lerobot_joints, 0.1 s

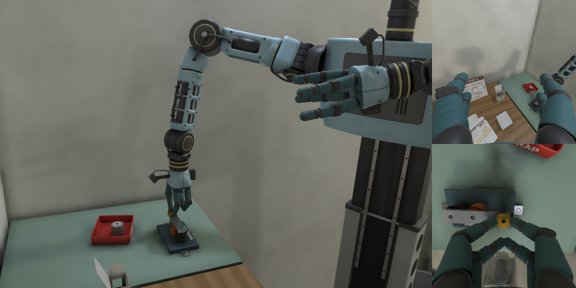R joints -57 124 -15 101 117 -14 119, 299 -490 75, 0 -1 -100, -39 -92 1, 17, tips 19 -17 130, 19 16 130, -19 5 127, -19 -4 127. L joints 38 33 -33 138 -130 59 -72, 440 -23 512, 54 -81 -22, -83 -56 3, 112, tips 19 66 131, 19 -66 131, -19 -66 131, -19 66 131. Torso joints 844. Camera 1020 293 620, -72 -63 -30, -67 74 4
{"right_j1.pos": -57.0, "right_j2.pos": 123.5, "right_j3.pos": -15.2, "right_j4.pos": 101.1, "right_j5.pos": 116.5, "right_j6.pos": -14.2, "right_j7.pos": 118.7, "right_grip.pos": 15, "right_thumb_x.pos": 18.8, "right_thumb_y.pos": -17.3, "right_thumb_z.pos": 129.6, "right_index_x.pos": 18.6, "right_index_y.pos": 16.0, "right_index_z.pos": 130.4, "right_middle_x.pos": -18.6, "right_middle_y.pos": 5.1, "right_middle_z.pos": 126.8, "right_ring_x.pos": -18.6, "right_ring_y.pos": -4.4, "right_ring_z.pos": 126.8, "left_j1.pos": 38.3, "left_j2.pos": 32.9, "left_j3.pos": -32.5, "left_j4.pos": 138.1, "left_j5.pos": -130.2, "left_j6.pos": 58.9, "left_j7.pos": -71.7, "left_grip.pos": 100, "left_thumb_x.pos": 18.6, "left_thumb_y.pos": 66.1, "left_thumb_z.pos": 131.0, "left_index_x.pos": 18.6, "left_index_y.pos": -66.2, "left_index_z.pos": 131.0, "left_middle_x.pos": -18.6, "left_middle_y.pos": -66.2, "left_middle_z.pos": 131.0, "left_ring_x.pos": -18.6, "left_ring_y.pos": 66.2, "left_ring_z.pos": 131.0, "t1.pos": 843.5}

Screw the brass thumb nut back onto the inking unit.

{"right_j1.pos": -58.1, "right_j2.pos": 126.7, "right_j3.pos": -15.8, "right_j4.pos": 101.6, "right_j5.pos": 124.6, "right_j6.pos": -12.1, "right_j7.pos": 128.9, "right_grip.pos": 2, "right_thumb_x.pos": 19.3, "right_thumb_y.pos": 8.7, "right_thumb_z.pos": 116.5, "right_index_x.pos": 17.6, "right_index_y.pos": -24.1, "right_index_z.pos": 103.3, "right_middle_x.pos": -18.6, "right_middle_y.pos": -23.3, "right_middle_z.pos": 105.6, "right_ring_x.pos": -18.6, "right_ring_y.pos": 24.3, "right_ring_z.pos": 104.9, "left_j1.pos": 38.4, "left_j2.pos": 32.9, "left_j3.pos": -32.4, "left_j4.pos": 138.1, "left_j5.pos": -130.1, "left_j6.pos": 59.0, "left_j7.pos": -71.7, "left_grip.pos": 100, "left_thumb_x.pos": 18.6, "left_thumb_y.pos": 66.1, "left_thumb_z.pos": 131.0, "left_index_x.pos": 18.6, "left_index_y.pos": -66.2, "left_index_z.pos": 131.0, "left_middle_x.pos": -18.6, "left_middle_y.pos": -66.2, "left_middle_z.pos": 131.0, "left_ring_x.pos": -18.6, "left_ring_y.pos": 66.2, "left_ring_z.pos": 131.0, "t1.pos": 842.8}
